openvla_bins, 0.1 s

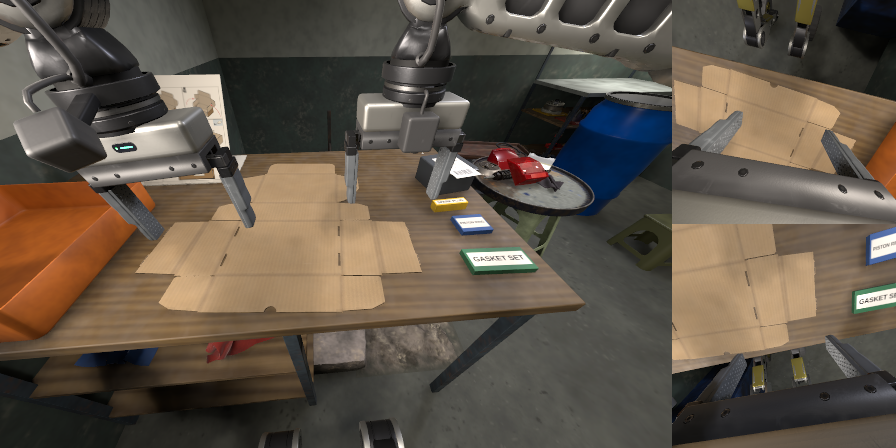R 82 -48 323, 0 74 67, 100 -6 6, 110. L -169 -2 278, 10 73 67, -99 13 1, 110. Base. Head -5 42. Camera 375, 0 -74 -67

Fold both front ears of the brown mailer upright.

128 129 128 128 128 128 255 127 128 129 128 128 128 255 128 128 128 128 128
